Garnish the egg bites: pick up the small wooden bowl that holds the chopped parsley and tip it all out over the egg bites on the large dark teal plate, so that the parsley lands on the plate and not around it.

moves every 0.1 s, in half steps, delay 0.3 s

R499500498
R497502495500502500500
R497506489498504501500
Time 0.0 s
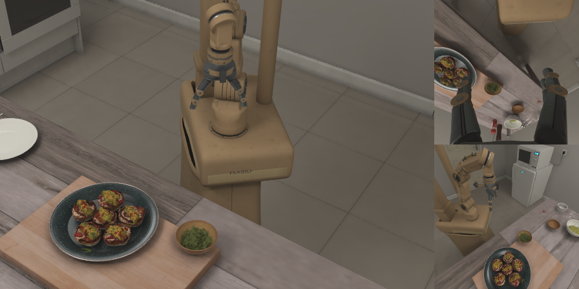C539 R509716552500600500598500517106t500437622i510562623m490562623e516686597

R499516475495510503500
R498526460490518506500
R498534448485526508500
R500538440483530510500
R500540438481530509500
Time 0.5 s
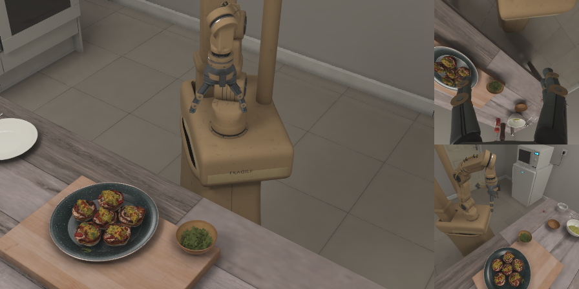C539 R509719548498600497599502512106t500437622i510562623m490562623e516687596

R502540438481530509500
R504540441481530509500
R505542441481530509500
R505542443481530509500
R504542447481530509500
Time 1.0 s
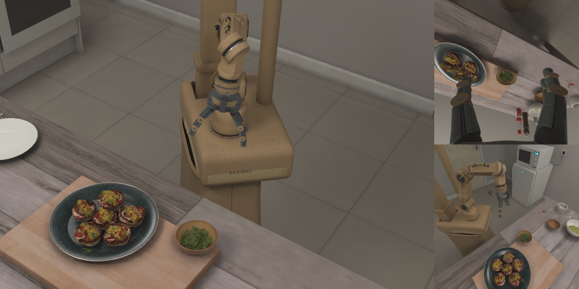C539 R509729532486598484598511483106t500437622i510562623m490562623e518687593

R503540449481530509500
R503540451481530509500
R502540453481530509500
R500540454483530510500
R499540458483530510500
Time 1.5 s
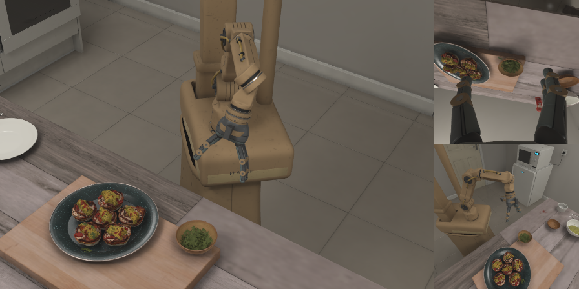C539 R510741518472592474588514454106t500437622i510562623m490562623e521690586

R498540460481530509500
R495538464481530509500
R492536467481530509500
R491536471483530510500
R488534474483530510500
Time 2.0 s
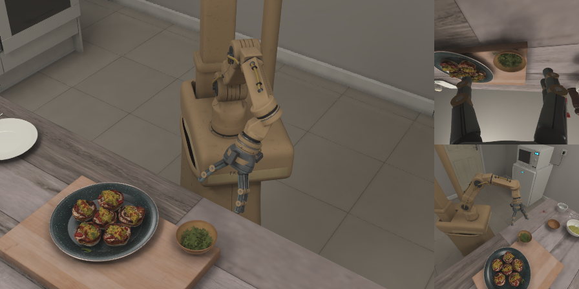C539 R511751506455584470569512429106t500437622i510562623m490562623e525696576

R485532479483528508500
R482528483486526507500
R485522488488520507500
R488516492490514506500
R491510495493508502500
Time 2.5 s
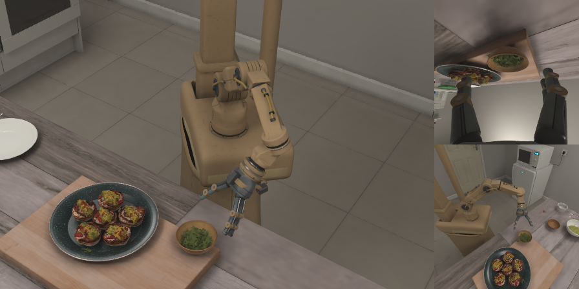C539 R507761499440575473546504411106t500437622i510562623m490562623e529706566

R493506496498504501500
R496502499500502500500
R498500499
hold
hold
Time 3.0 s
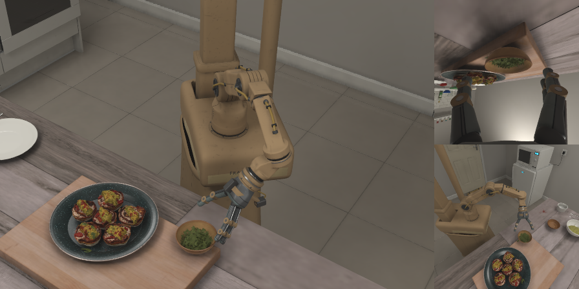C539 R505764498435571474537500407106t500437622i510562623m490562623e530711563

hold
hold
R496500499
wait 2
R494502498
R487512494
R476522489
R467532485
R463536484
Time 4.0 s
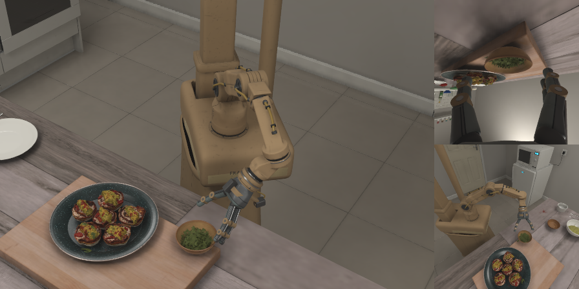C539 R504764497435571475536500407106t500437622i510562623m490562623e530711562

R468532487
R475526491
R483518493
R491508495
hold
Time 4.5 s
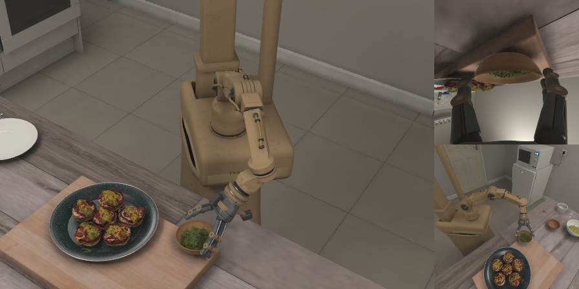C539 R496773494435571475536500407106t500437622i510562623m490562623e526716559

hold
Rt500503500i500497500m500497500
Rt500505500i500495500m500495500
Ri500495500
Rt500504500i500496500m500496500
Rt500504500i500496500m500496500
Ri500496500m500496500
Rt500503500i500496500m500496500
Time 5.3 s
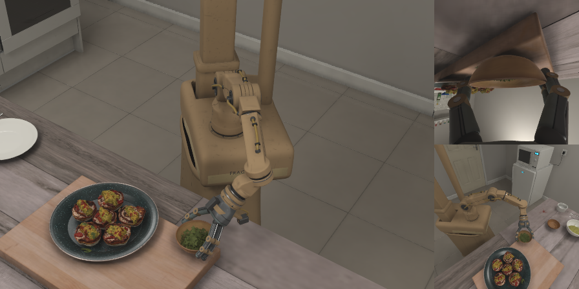C539 R495774493435571475537500407102t500441622i510558623m490557623e525718558

Rt500503500i500496500m500496500
Rt500498500i500496500m500501500
Rt500505502i500496501m500496501
Rt500514503i500492502m500490502
Rt500523502i500487502m500484502
Rt500521502
R496494499t500520501i500485501m500483501
R496482499m500482501
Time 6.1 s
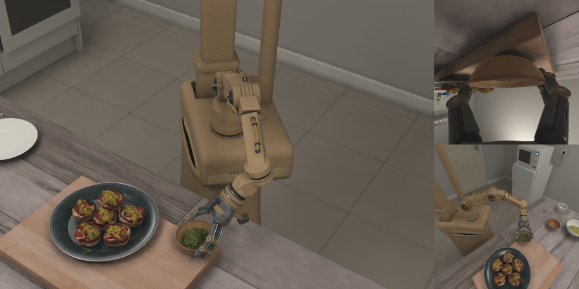C539 R495774493435571475536500407092t500445623i510551624m490553624e525718558

R496464501
R494448500
R489442503
R482444505
R478456504
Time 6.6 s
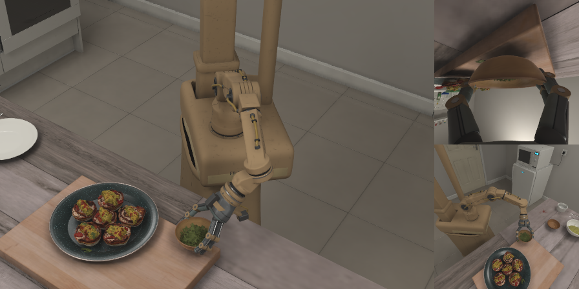C539 R495770493435571475537500407088t500448623i510549623m490552623e525716559

R480472505
R487486503
hold
hold
hold
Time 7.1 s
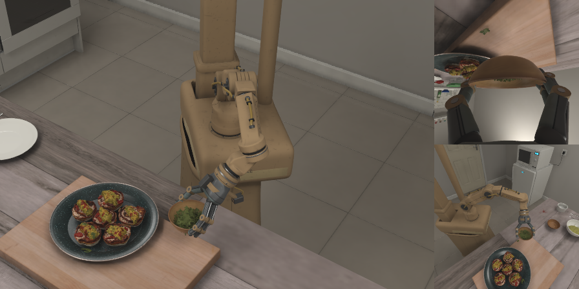C539 R491757495435572474537500407089t500448623i510549623m490552623e523711562

R485500502498502499500
R467498506497502497500
R438496508492504490500
R412494510486508482500
R401492506481510478500
R404490501477510477500
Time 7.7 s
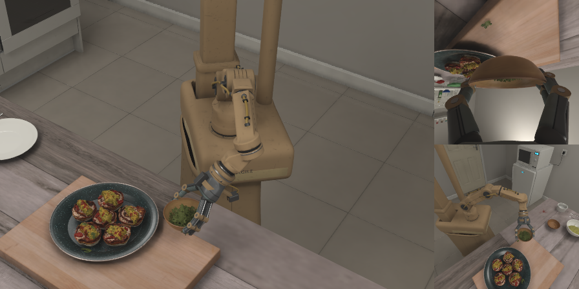C539 R487757495435572474536499407089t500448623i510549623m490552623e521709563

R419488499473512476500
R434488499473514476500
R446490500473514476500
R454494500473512478500
R462494502473514478500
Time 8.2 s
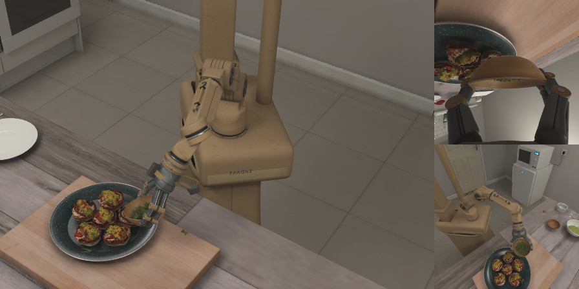C539 R464755496448578466525475406089t500448623i510549623m490552623e507706567

R468496504473516476500
R470496502476516475500
R474496503478516475500
R480498505478516473500
R486498507481516472500
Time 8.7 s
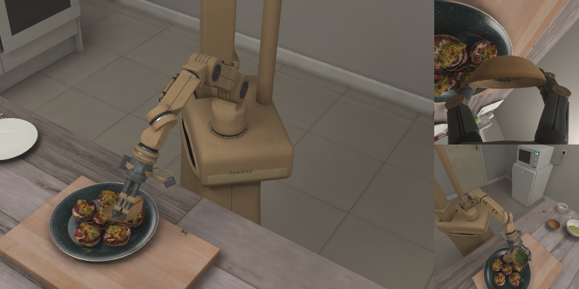C539 R452753496460578452503449414089t500448623i510549623m490552623e499705571

R490498506481516470500
R492498506483514471500
R492500508484512469500
R492500508484512469500
R492498508486512469500
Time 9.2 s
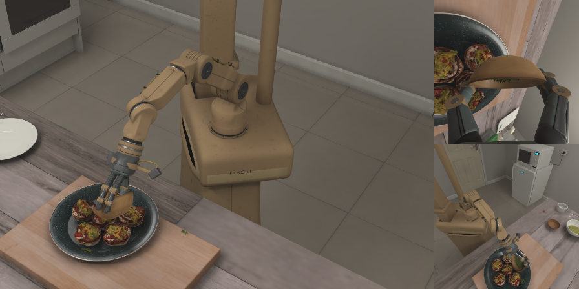C539 R447752498472576442476436428089t500448623i510549623m490552623e493705574

R494498507486510469500
R494498507486508469500
R494498507487506472500
R494498507487504472500
R494498509486504474500
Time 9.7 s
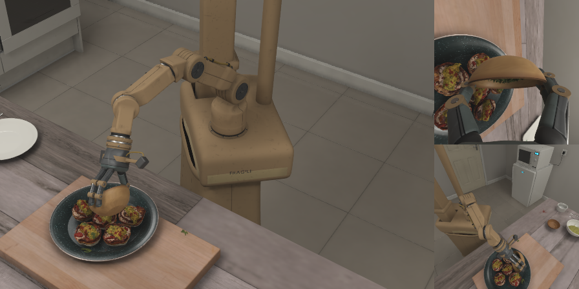C539 R445752500487573433449437441088t500448623i510549623m490552623e489706577

R494498509486504474500
R494498509486504474500
R494498507484502475500
R494500507483502477500
R494502509483502477500
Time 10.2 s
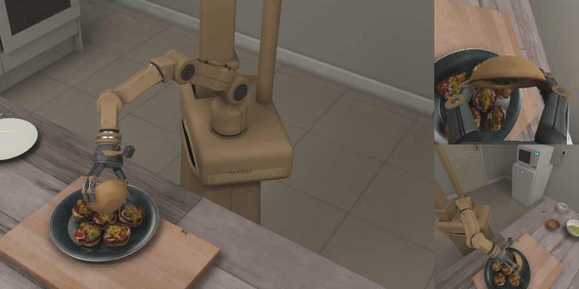C539 R444751502502565424431446452088t500448623i510549623m490552623e483709579

R495502509483502479500
R494502509483502479500
R494502507482502481500
R496502507480500480500
R495500509480500480500
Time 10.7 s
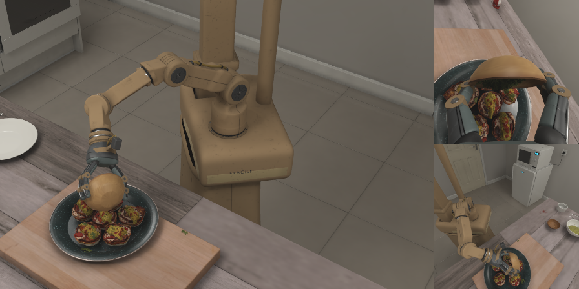C539 R442750504514551415419456461088t500448623i510549623m490552623e478712582

R495500509480502482500
R495502509479502484500
R496502507479502484500
R494502507479500484500
R497504505479500484500
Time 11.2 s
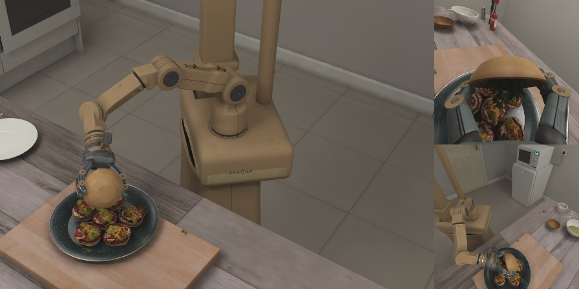C539 R441750507520531407411466469088t500448623i510549623m490552623e474717584

R497504505481502487500
R499504504486502490500
R499502502491500494500
hold
hold
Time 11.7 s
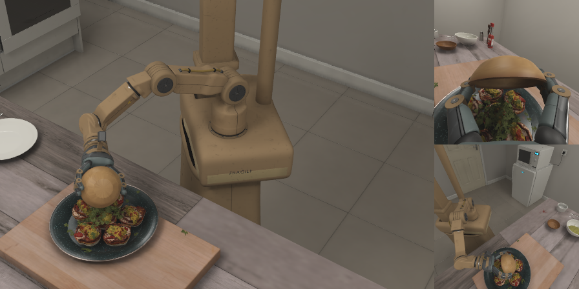C539 R440750509522510403407474476088t500448623i510549623m490552623e470722585

hold
hold
R502502499
R505502497
hold
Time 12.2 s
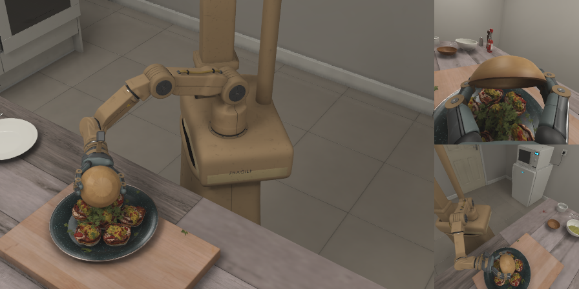C539 R439750509522505403406475477088t500448623i510549623m490552623e470724585

hold
hold
R501498498501498502500
R502496499504498507500
R505492497512496518500
R509488496516492527500
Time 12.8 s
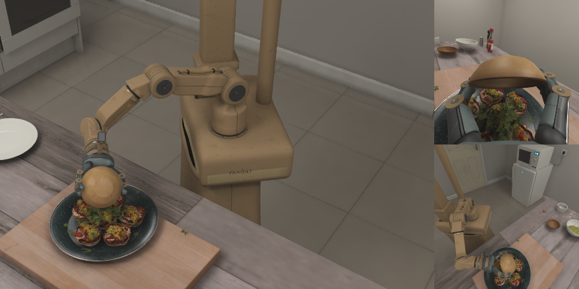C539 R440751509522505403406475477088t500448623i510549623m490552623e470724585

R514490493519490530500
R521490493519490530500
R527492491518490532500
R532494490518490532500
R534494488520490532500
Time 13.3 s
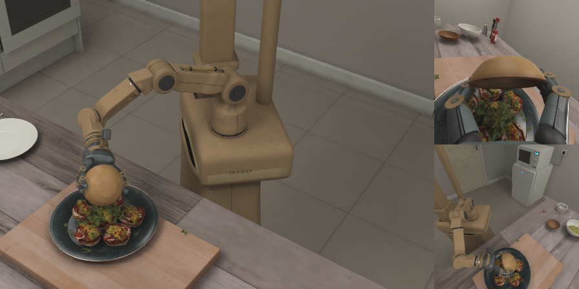C539 R442749508525520405413462469088t500448623i510549623m490552623e472719585

R537494487520490532500
R541496486519490530500
R545498485519490530500
R548500484518490532500
R548500484518490532500
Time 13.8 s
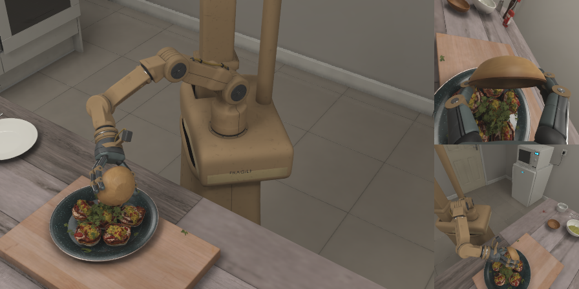C539 R450748506524544414431445453088t500448623i510549623m490552623e480709584

R547502486518490532500
R547502486518490532500
R548504484521490530500
R548506484521492530500
R548508484519492530500
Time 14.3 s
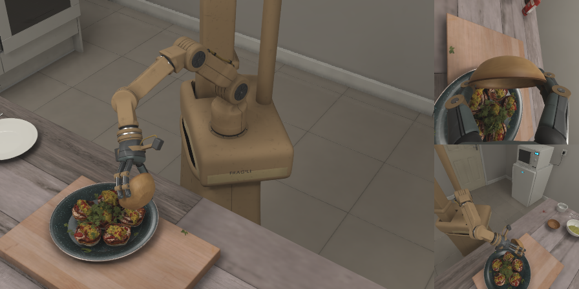C539 R463748502514564425454437437088t500448623i510549623m490552623e491700582

R545510485519490530500
R543510487518488532500
R541512486518490532500
R541514486521490530500
R537516487521490530500
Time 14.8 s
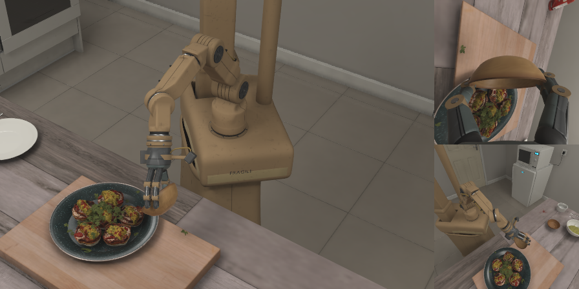C539 R475750499499579439479440423088t500448623i510549623m490552623e502697579

R532516488518490532500
R530516489518490532500
R527518491518490532500
R525522492518490532500
R522524494518492532500
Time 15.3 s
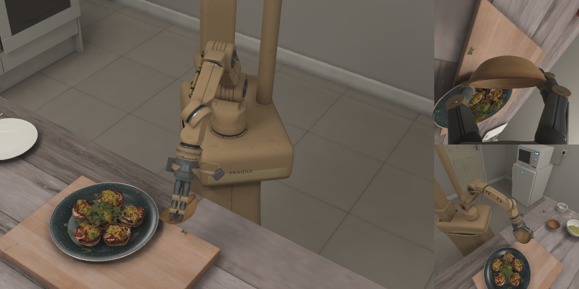C539 R486754496479585453503452412088t500448623i510549623m490552623e510698574

R519524493519492530500
R516526494519490530500
R514528495518490532500
R509528496518490532500
R507530498519490530500
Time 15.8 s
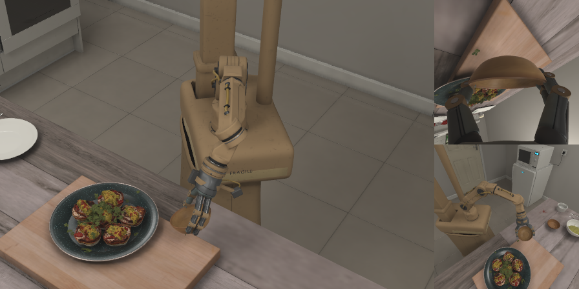C539 R492760494457583465523472407088t500448623i510549623m490552623e518704566

R505536497516492525500
R502538499510496517500
R501534498504498507500
R500530500
R500518500
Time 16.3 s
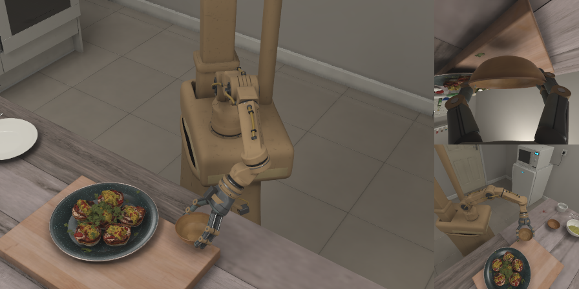C539 R495768493437573474535497407088t500448623i510549623m490552623e524714560

R498508499500500500500
hold
R498502501
hold
R498502499
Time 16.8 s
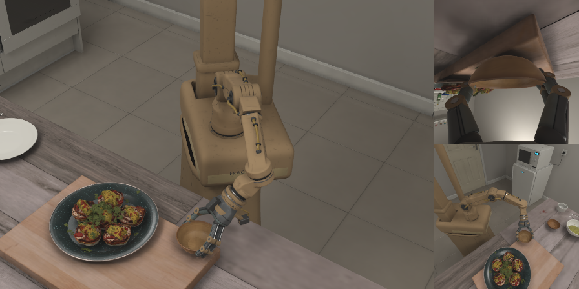C539 R495774493435571474536500407088t500448623i510549623m490552623e525718558

Rt500518501m500482502
hold
Rt500513502i500490502m500486502
Rt500504501i500497501m500495501
Rt500499500i500501500m500501500
Rt500499500i500501500m500501500
Rt500499500i500501500m500502500
Rt500499500i500502500m500502500
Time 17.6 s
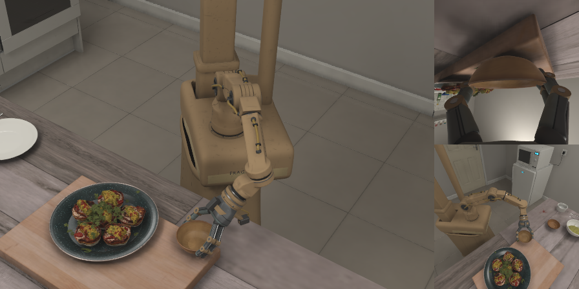C539 R495774493435571474536500407090t500447622i510550623m490552623e525718558

Rt500495500i500507500m500505500
Rt500491500i500510501m500508500
Ri500511500
Rt500496500i500505500
hold
hold
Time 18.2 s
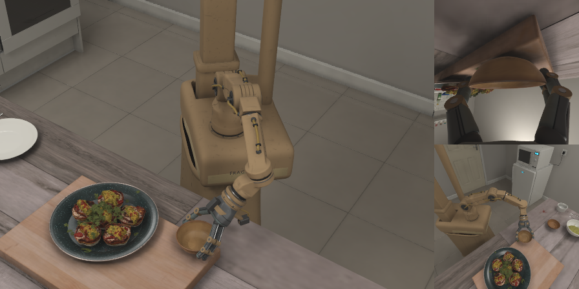C539 R495775493435571474536500407105t500440622i510558623m490559623e525718558

Ri500499500
R504494501
R511484505
R522468510
R534454513
R538444514
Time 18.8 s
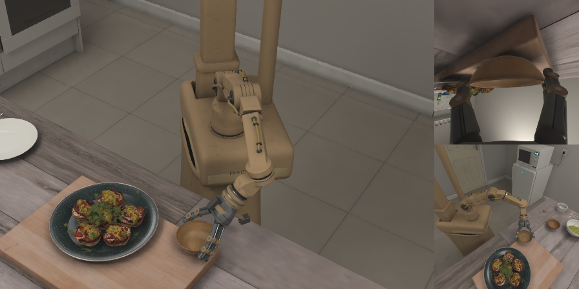C539 R496774493435571474536500407106t500436622i510563623m490563623e526718558

R538438514
R533436515
R530438512
R525444509
R519454507
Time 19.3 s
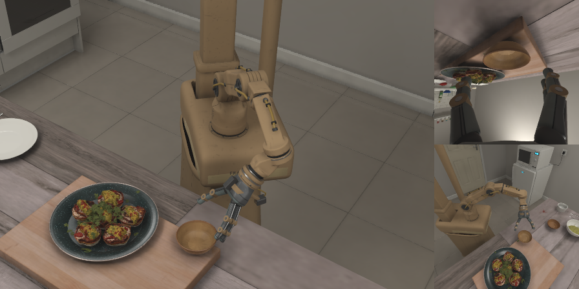C539 R506759497435571474536500407106t500436622i510563623m490563623e530711562

R511470505
R504486501
R500494500
hold
hold
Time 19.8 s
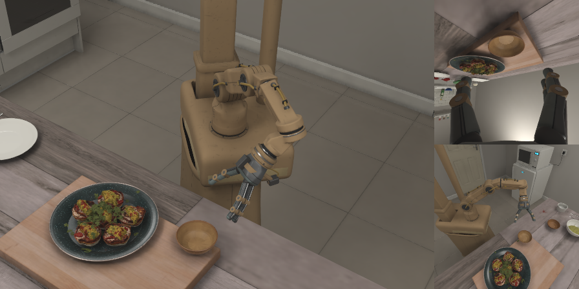C539 R512747500435571474536500407106t500436622i510563623m490563623e532709565

hold
hold
R496502499
R494502500
hold
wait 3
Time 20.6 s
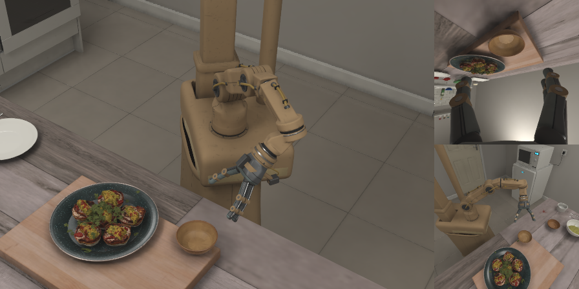C539 R511747500435571474536500407106t500436622i510563623m490563623e532709565

hold
hold
hold
hold
hold
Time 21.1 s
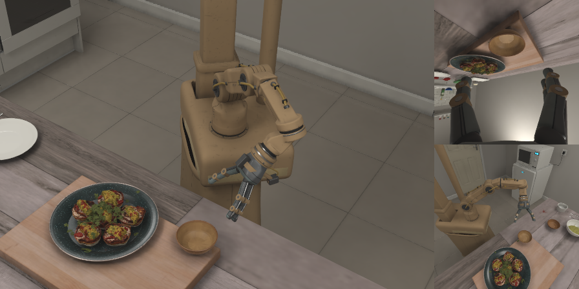C539 R511747500435571474536500407106t500436622i510563623m490563623e532709565

hold
hold
hold
hold
hold
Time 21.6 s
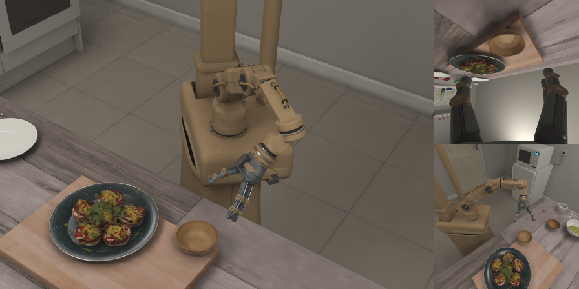C539 R511747500435571474536500407106t500436622i510563623m490563623e532709565

done
